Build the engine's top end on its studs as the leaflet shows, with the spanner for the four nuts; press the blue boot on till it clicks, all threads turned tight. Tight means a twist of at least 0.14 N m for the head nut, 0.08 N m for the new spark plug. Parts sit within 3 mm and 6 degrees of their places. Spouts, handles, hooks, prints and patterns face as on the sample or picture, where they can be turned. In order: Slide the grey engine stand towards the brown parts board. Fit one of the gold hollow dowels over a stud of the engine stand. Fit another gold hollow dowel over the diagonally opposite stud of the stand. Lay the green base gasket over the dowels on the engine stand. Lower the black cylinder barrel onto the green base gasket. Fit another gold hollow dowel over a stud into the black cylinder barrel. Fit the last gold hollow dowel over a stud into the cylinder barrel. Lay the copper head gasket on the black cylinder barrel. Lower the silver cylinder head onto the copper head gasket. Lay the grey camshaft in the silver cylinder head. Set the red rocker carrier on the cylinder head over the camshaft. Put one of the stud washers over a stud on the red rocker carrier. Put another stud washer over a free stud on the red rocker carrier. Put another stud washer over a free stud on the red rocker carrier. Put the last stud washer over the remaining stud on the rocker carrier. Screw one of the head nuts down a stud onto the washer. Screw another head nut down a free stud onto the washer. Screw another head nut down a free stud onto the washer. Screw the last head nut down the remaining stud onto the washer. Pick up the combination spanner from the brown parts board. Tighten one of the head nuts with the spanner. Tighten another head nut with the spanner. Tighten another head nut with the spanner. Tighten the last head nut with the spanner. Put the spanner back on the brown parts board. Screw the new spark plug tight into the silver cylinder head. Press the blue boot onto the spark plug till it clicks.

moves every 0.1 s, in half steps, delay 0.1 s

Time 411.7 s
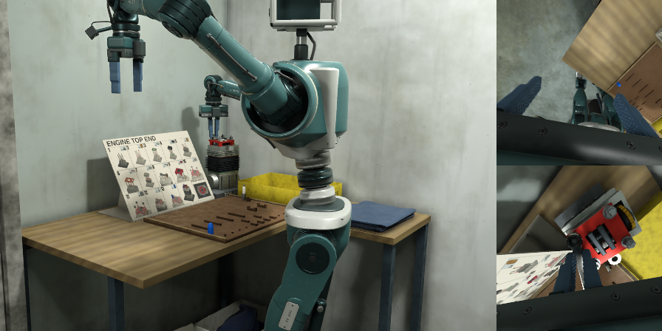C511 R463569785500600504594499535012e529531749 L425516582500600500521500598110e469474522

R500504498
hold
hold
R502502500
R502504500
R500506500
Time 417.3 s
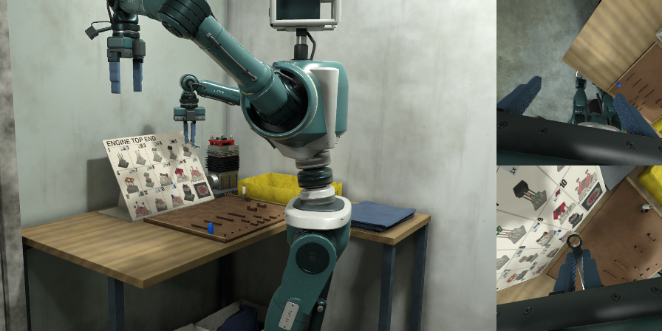C511 R446570728499600505592499538012e517533745 L425516582500600500521500598110e469474522

R521526424498438500500
R524526429498438500500
R530528432498438500500
R534530433498438500500
R537532435500438500500
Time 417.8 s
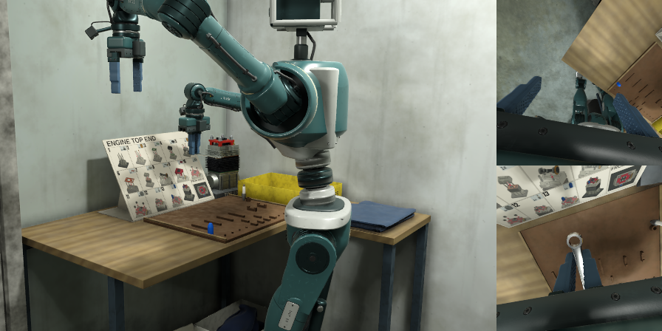C511 R452576710497600504561499580012e519535745 L425516582500600500521500598110e469474522

R541532440500440500500
R545534441498440500500
R548536443498438500500
R552538446498438500500
R556542447500438498500
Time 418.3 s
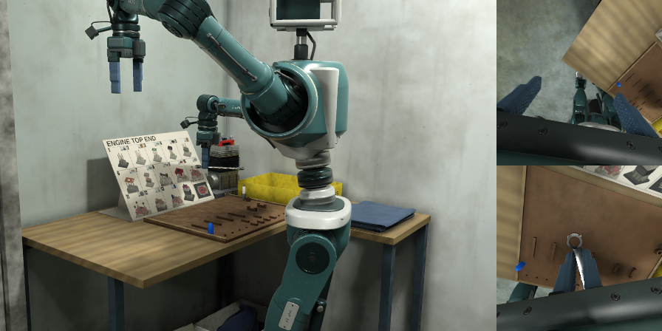C511 R466587693495600501501499600012e522539745 L425516582500600500521500598110e469474522

R559544449500440498500
R563548450498438500500
R567556455498440500500e516514499
R570562457500440500500e513516496
R570568461500444500500
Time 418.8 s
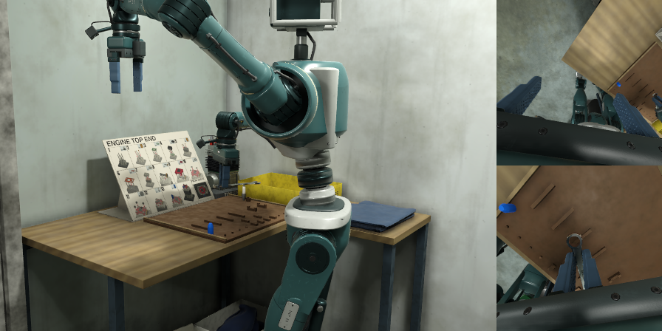C511 R483601680495600498446498584012e526544745 L425516582500600500521500598110e469474522

R567572467500450498500
R553572477500460498500
R535564486500472500500
R519552493500484500500
R511540496500492500500
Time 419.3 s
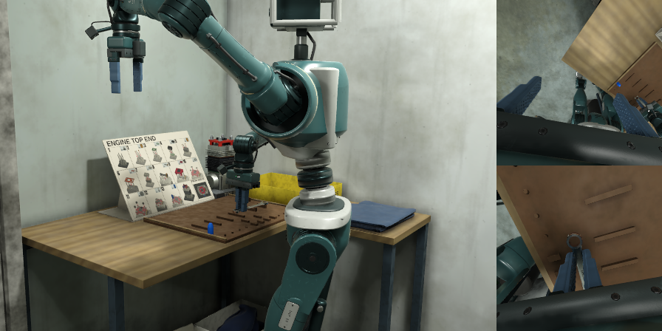C511 R495619674496600497422498562012e530551743 L425516582500600500521500598110e469474522

R504522499
hold
hold
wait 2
R500506500
R500512500
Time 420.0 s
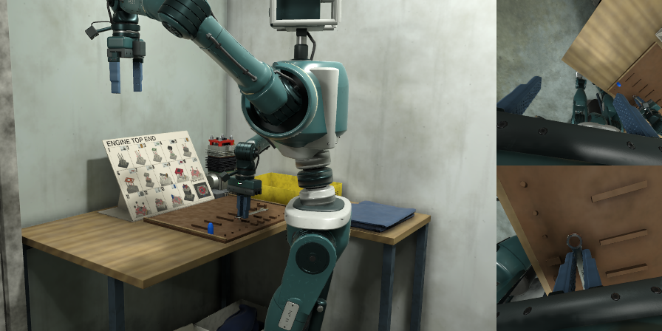C511 R496622674496600497421498561012e530552743 L425516582500600500521500598110e469474522

R500516500500498498500
R500514500
R500508500500500500500
hold
hold
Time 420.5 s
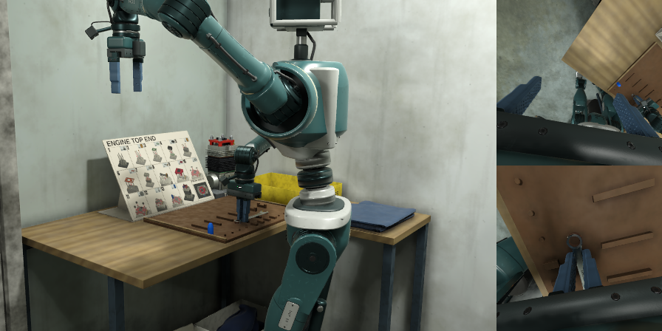C511 R496625674496600497421499561012e530553742 L425516582500600500521500598110e469474522

R500500500500500500518
hold
R500498500
R500496500
R500490500
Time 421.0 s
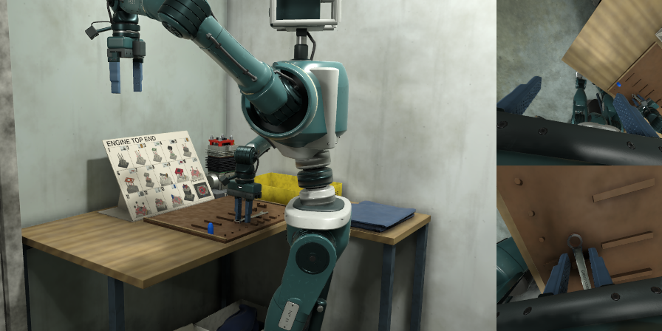C511 R496625674496600497421498561030e530553742 L425516582500600500521500598110e469474522

R500484500
R497464506
R489446514500496498500
R475438536500488498500
R465438561500480500500
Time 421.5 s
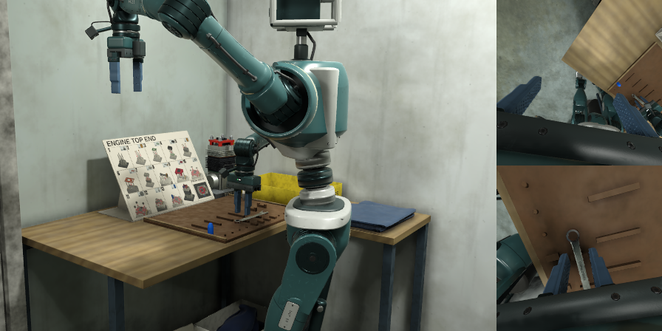C511 R494616676497600497419499559030e531547745 L425516582500600500521500598110e469474522

R459446582500470500500
R461456597502464498500
R468468606502460498500
R476476614502456498500
R488484616502454500500
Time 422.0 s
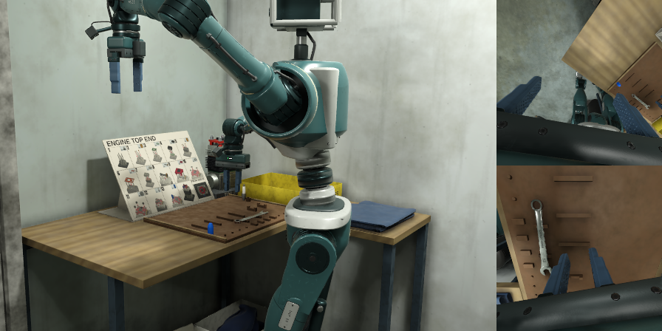C511 R484604701498600498405499532030e543530750 L425516582500600500521500598110e469474522

R498488617502454500500
R508494617502454498500
R519500615502454498500
R530506611502458500500
R539510606502464500500
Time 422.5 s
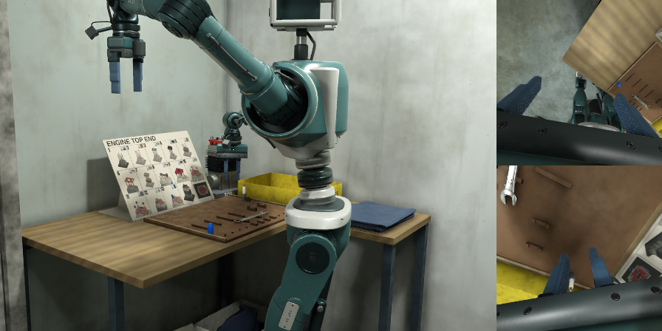C511 R485602730499600499400499495030e554522750 L425516582500600500521500598110e469474522

R541516590502472500500
R537522569502478500500
R527522545
R516520523500494498500
R509512510
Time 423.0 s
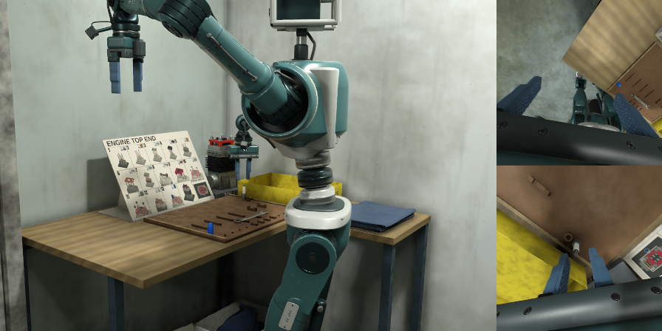C511 R495606752499600500404499472030e562516749 L425516582500600500521500598110e469474522

hold
hold
hold
R498510500502500500490
R498520500
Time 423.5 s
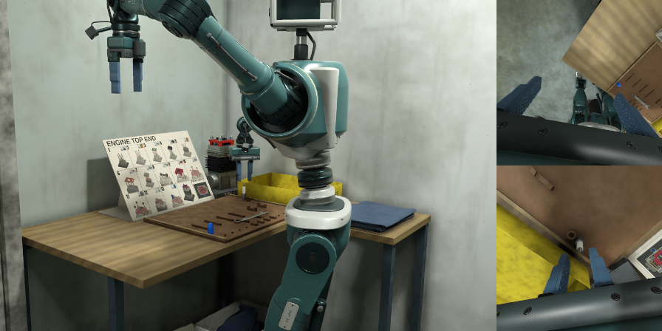C511 R495608752499600500404499471030e562516749 L425516582500600500521500598110e469474522

R500526500
R500524502
R498524500
R500524500
R500522500
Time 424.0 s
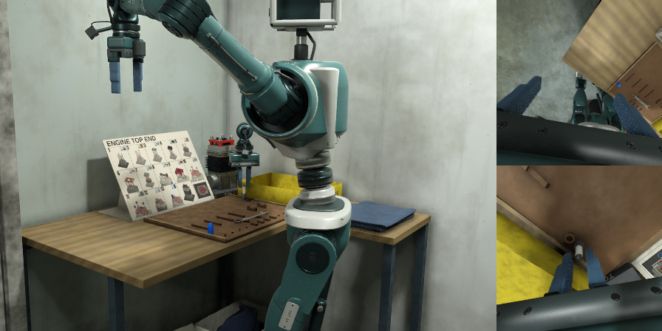C511 R495614752499600501404500471020e559519749 L425516582500600500521500598110e469474522

R500520500
hold
hold
hold
R500500500
R500500500500500502480
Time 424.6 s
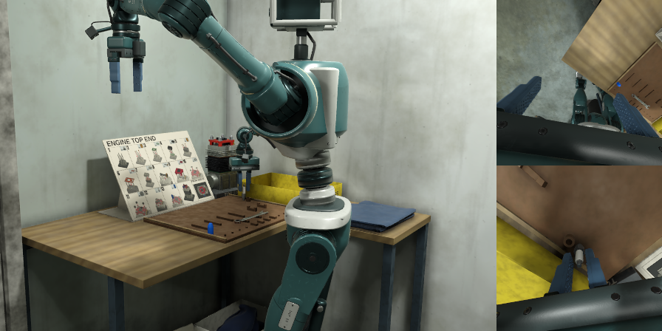C511 R495618752499600501404500471020e558520750 L425516582500600500521500598110e469474522

hold
hold
hold
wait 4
R500498500
R500488500
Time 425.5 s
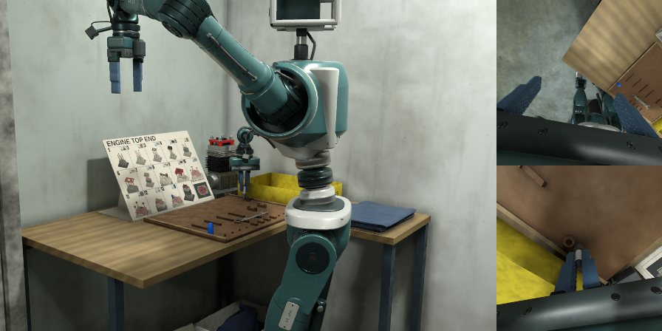C511 R495618752499600501404499471010e558520749 L425516582500600500521500598110e469474522

R498476500
R498462500
R500452500498498500500
R500438502498494500500
R497424506500490498500e525488494
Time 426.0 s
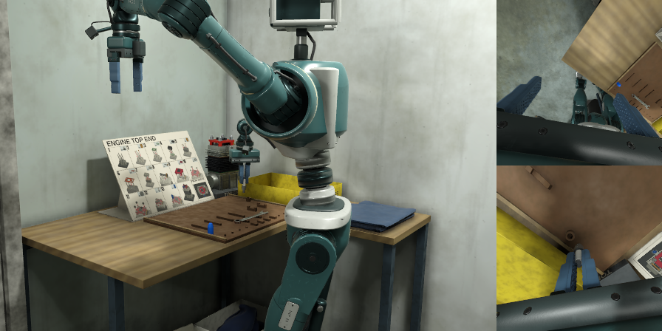C511 R495606753499600500405499469010e562516748 L425516582500600500521500598110e469474522

R494408511500486498500
R491396519500480500500
R487394526500476500500
R484396534500474498500
R479400541500472498500
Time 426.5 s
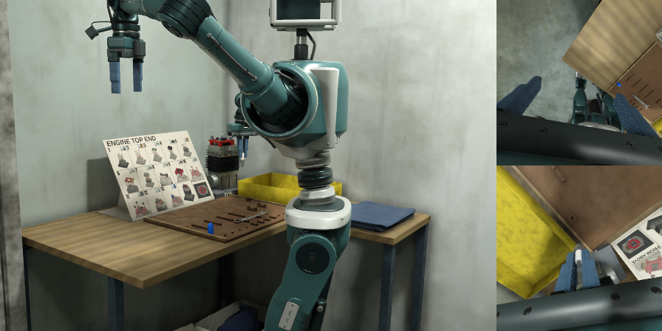C511 R492579758499600501413500452010e567514747 L425516582500600500521500598110e469474522

R473404548500472500500
R469412560500474500500
R466424567500476498500
R466446569502480498500
R466470565502486500500
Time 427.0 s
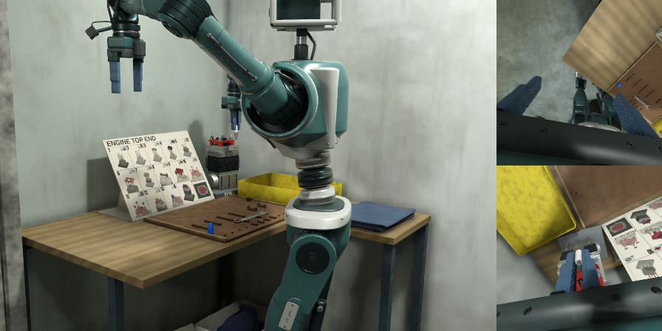C511 R485558772500600500425500434010e558518750 L425516582500600500521500598110e469474522

R478496547502492500500
R488514524
R496514510
hold
R500502500
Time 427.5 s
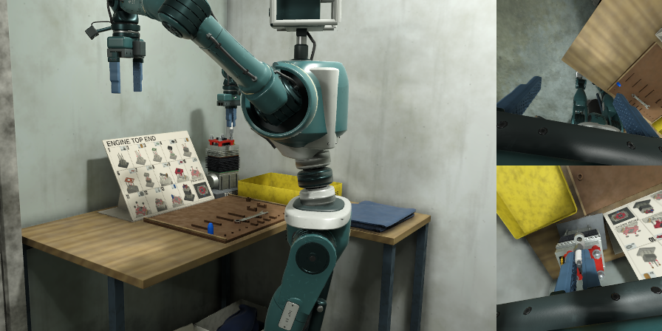C511 R481558781500600501429500430010e548521751 L425516582500600500521500598110e469474522

R500502500
R500502500
R500508502
R498518502
R497528504498500500500
R497534504
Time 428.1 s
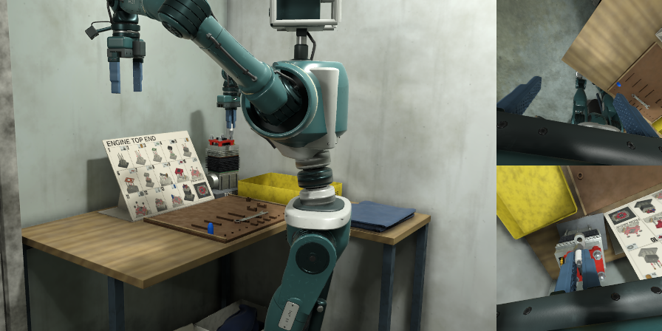C511 R481561781500600501428500430010e548522751 L425516582500600500521500598110e469474522

R497532504
R500522502
R500510500
R500502500
hold
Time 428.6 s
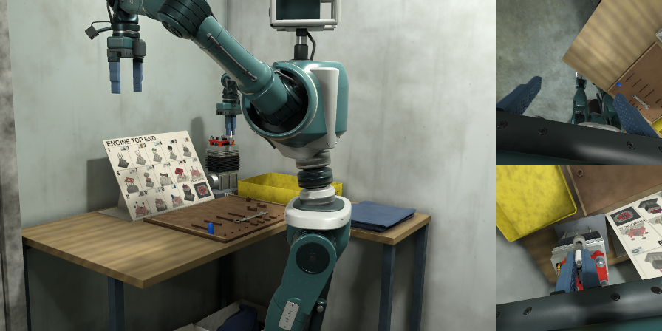C511 R480567782500600500428500430010e549522751 L425516582500600500521500598110e469474522

hold
R500502500
R500506500
R500508500
R500510500
R500510500
R500510500
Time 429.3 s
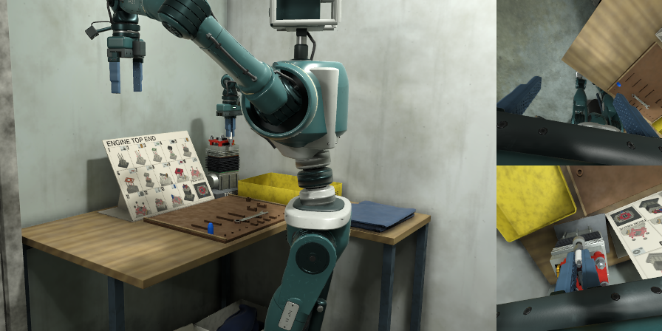C511 R480569782500600500428500430010e549522751 L425516582500600500521500598110e469474522

R500510500
R500510500
R500506500
hold
hold
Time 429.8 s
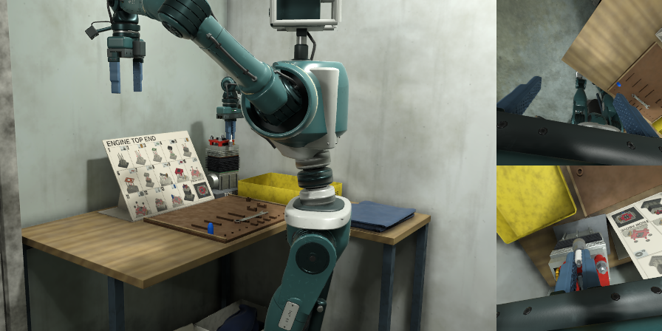C511 R480571782500600500428500430010e549522751 L426516581500600500521500598110e469474522

R500502502500504500500
R500502502500518500500
R500502502500554500500
R498502502500588500500
R498502502502604500500
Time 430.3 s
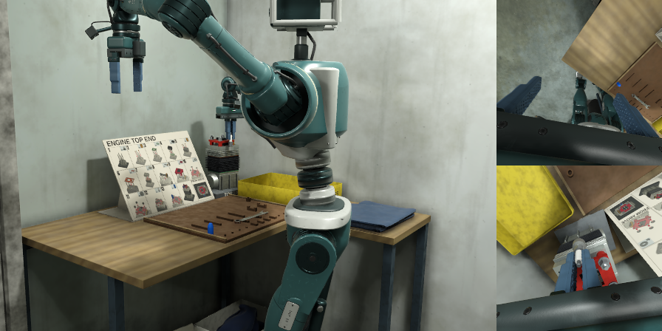C511 R480571782500600500408500460010e549522751 L426516581500600500521500598110e469474522

R498502500502610500500
R498502502502610500500
R498502502502610498500
R496502501502610498500
R496502501502610498500
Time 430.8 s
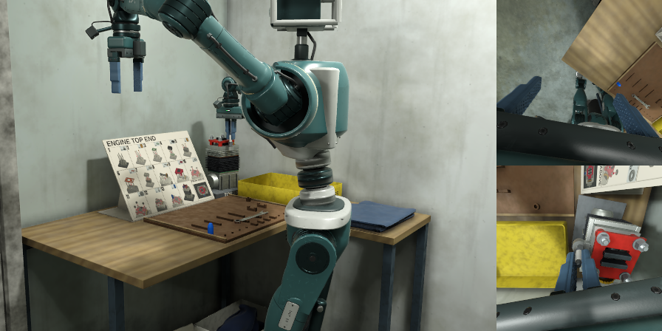C511 R481571782500600499418500557010e549523751 L426516581500600500521500598110e469474522

R496502501502610500500
R496502501502610500500
R494502501502610500500
R493502503502610500500
R493502503502610500500
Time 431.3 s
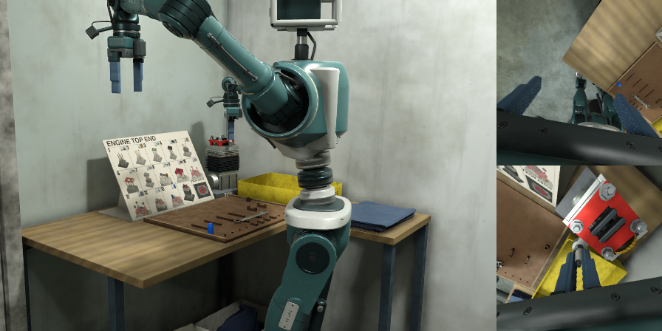C511 R481571781500600499504501600010e549523751 L426516581499600500521500598110e469474522

R493502503502610500500
R493502505502610500500
R493502505502610500500e495498503
R495502505502610500500
R495502505502610500500
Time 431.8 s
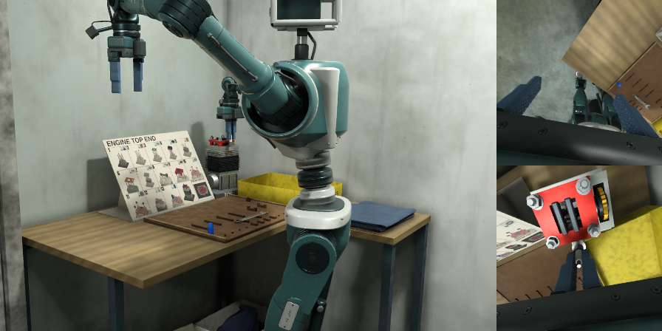C511 R481571781500600499587501550010e549522751 L426516581499600501521500598110e469474522

R495502507502610498500
R495502507502610498500
R497502508502610498500
R497502508504610499500
R497502506504610499500
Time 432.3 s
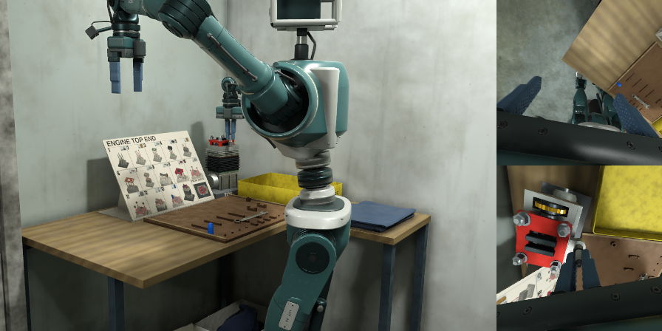C511 R480571781500600499588500453010e549523751 L426516581500600501521500598110e469474522

R499502506502612498500
R499502506502610498500
R499502506502608498500
R499502506502592498500
R499502504500572498500
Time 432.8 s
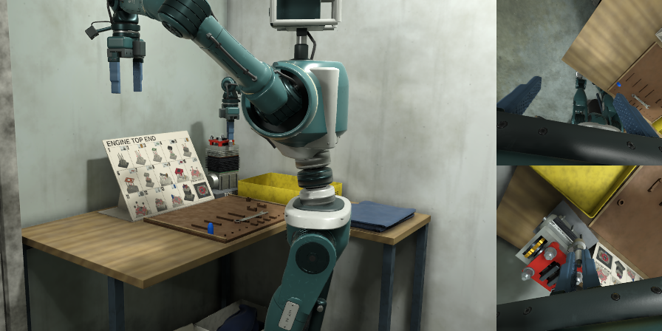C511 R480571781499600499519500402010e549523751 L426516581500600500521500598110e469474522

R499502504500542498500
hold
hold
hold
R500500502500500500500
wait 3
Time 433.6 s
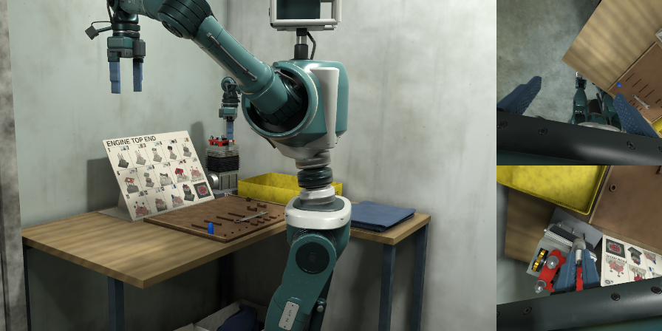C511 R480571781499600500494499400010e549523751 L425516582500600500521500598110e469474522

R500500500
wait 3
R500500502500494500510
R499502504500482498500
R500502502500448500500
R500500500500414500500
R502498500500396500500
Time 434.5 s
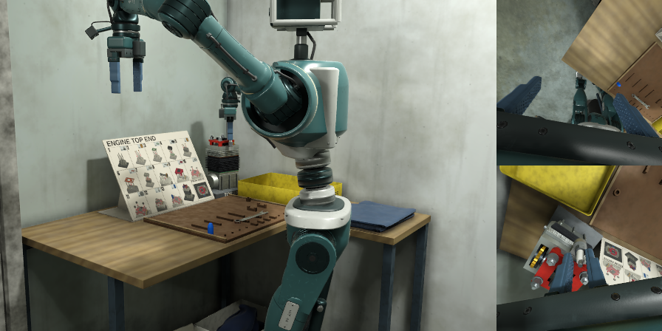C511 R480571782500600500512500401020e549523751 L425516582500600500521500598110e469474522

R500500500498392500500
R500502500498392500500
R500502500500392500500
R500500500500394500500
R500498500500394500500
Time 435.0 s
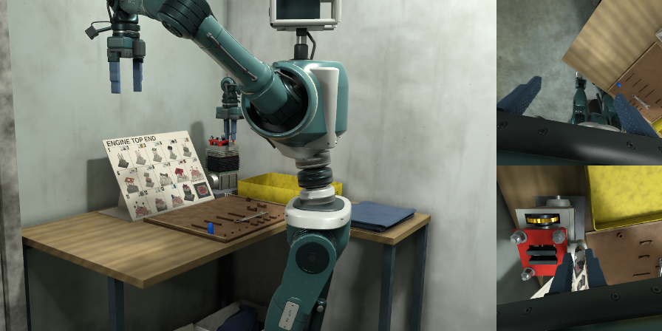C511 R480571782500600500593500464020e549523751 L425516582500600500521500598110e469474522

R500500500498392502500
R500500500498392502500
R500500500500394500500
R500500498500392500500
R500500498500392500500
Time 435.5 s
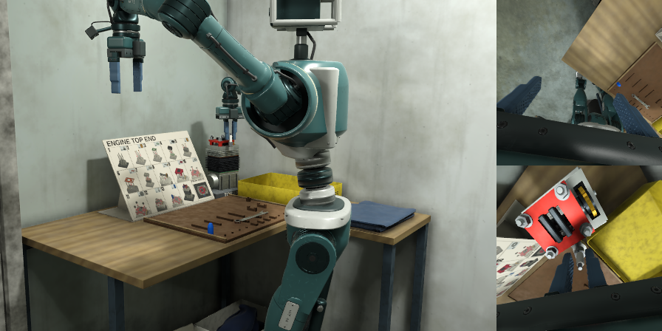C511 R480571782500600500581500558020e549523751 L425516582500600500521500598110e469474522

R500500500498392500500
R500500500498392500500
R498500500498394502500
R500500500500394502500
R500500500500392500500
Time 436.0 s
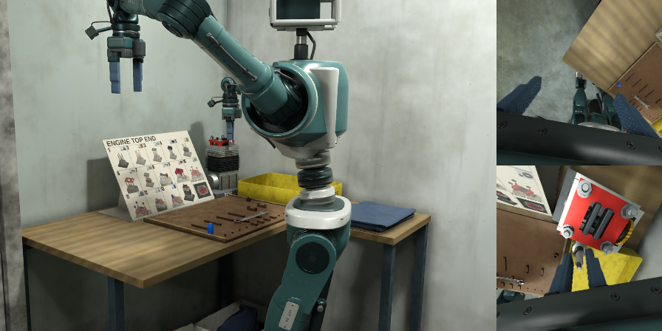C511 R480571781500600500496500600020e549523751 L425516582500600500521500598110e469474522

R500500500500392500500
R500500500498392500500
R500500500498392500500
R500500500498394500500
R500500500500394500500
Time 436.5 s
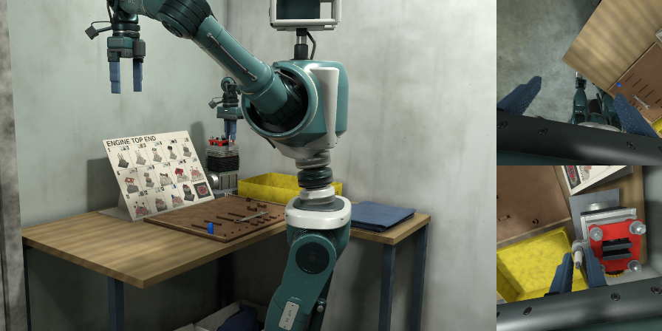C511 R480571781500600500414500550020e549524751 L425516582500600500521500598110e469474522

R500500500500396500500
R500500500500410500500
R500502500498430500500
R500500500498460500500
R500500498
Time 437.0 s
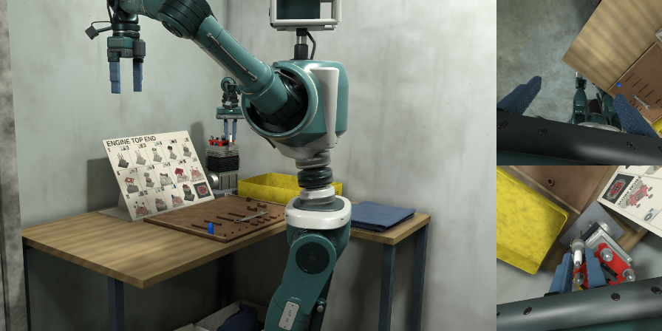C511 R480571781500600500404500473020e549524751 L425516582500600500521500598110e469474522

hold
hold
R500500500500506500480
R500500502500518500500
R500500502502552500500
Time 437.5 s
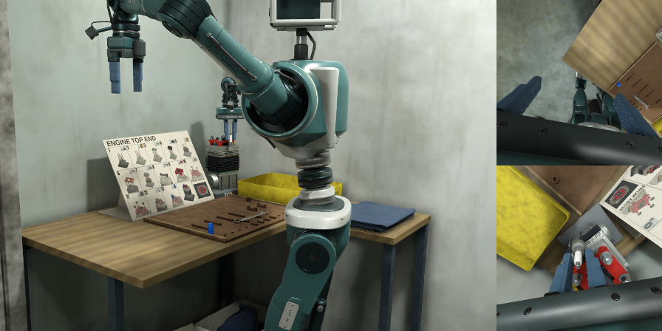C511 R480571781500600500404500473018e549524751 L425516582500600500521500598110e469474522

R498500500502588500500
R498500500502604500500
R498500500502608500500
R498500500502608500500
R496500499502608498500
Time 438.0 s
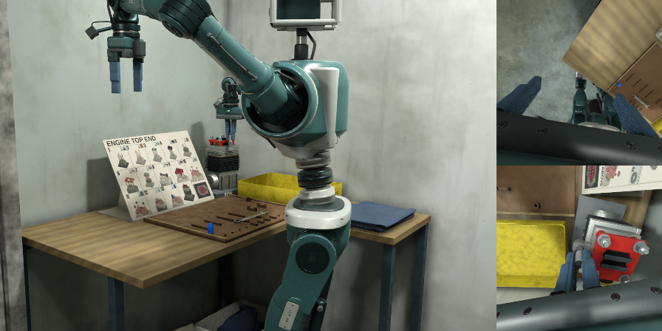C511 R481571781500600500416500555010e549523751 L426516582500600500521500598110e469474522

R496500499502606498500e497496504
R496500499502606500500
R496500499500608500500
R496500501500608500500
R496500501502608500500
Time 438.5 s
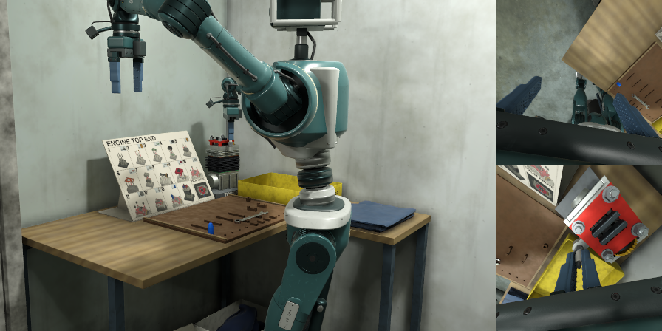C511 R481571781500600500500500600010e549523751 L426516582500600500521500598110e469474522

R496500501502608498500
R496500501502606498500
R496500501502606500500
R496500501502608500500
R496500501502608500500
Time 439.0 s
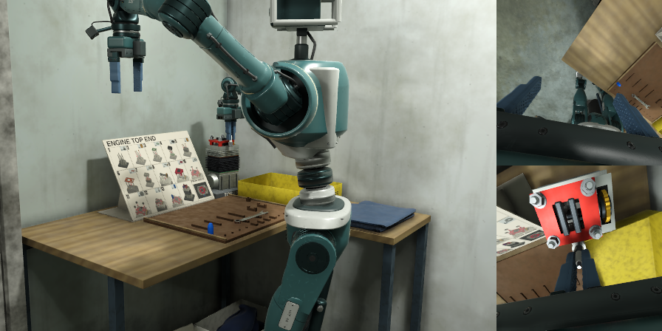C511 R481571781500600499578500563010e549523751 L426516582500600500521500598110e469474522

R496500501502608498500
R498500502502608498500
R498500502502606498500
R498500502502606498500
R498500502502608498500
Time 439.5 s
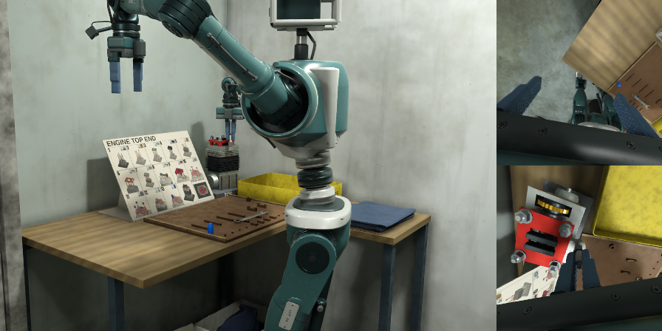C511 R481571781500600499592500460010e549523751 L426516582500600500521500598110e469474522

R498500502502608498500
R498500502502608498500
R498500502502604498500
R498500502500590498500
R498500502500570498500
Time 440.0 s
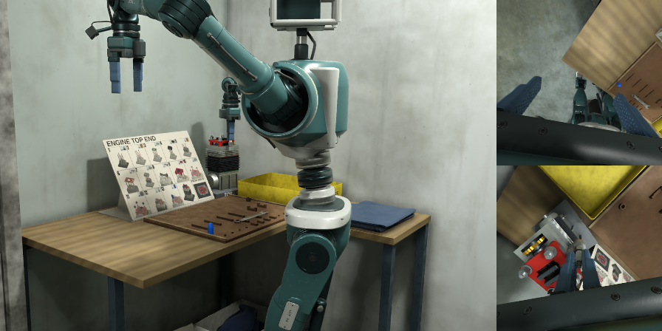C511 R480571781499600500518500402010e549523751 L426516582500600500521500598110e469474522

R498500500500540498500
hold
hold
hold
R498500500500494500510
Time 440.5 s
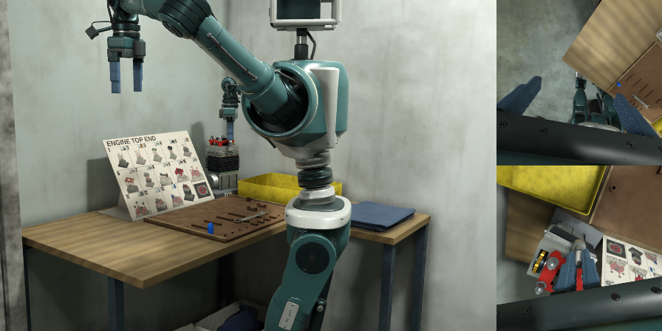C511 R480571781500600500493500400010e549523751 L426516582500600500521500598110e469474522

R498500500500482500500
R498500500500446500500
R500500500498412500500
R500500500498396500500
R500500500500394500500
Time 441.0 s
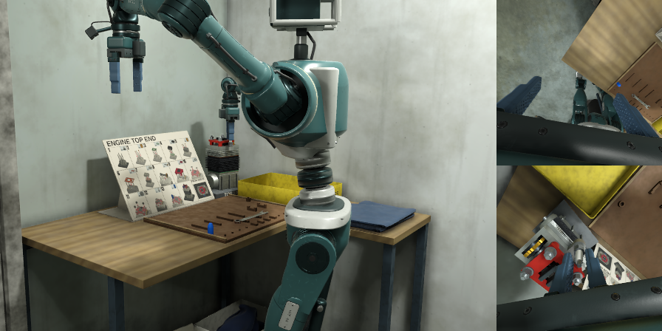C511 R480571781500600499548499412020e549524751 L425516582500600500521500598110e469474522

R502500500500392500500
R502500500500392500500
R500500500498392500500
R500500500498394500500
R500500500500394502500
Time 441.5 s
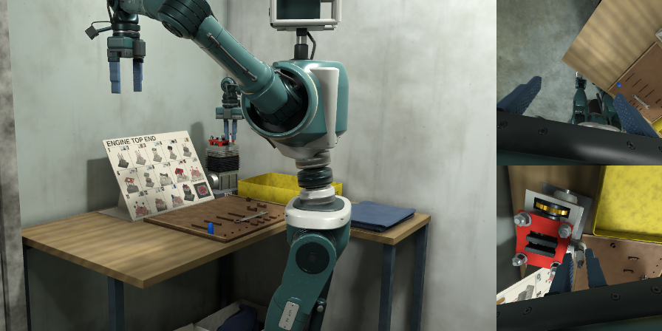C511 R480571781500600499600500492020e548524751 L425516582500600500521500598110e469474522

R502500500500392502500
R500498500500392500500e500496502
R498500502498394500500
R498500502498394500500
R500500500500392500500
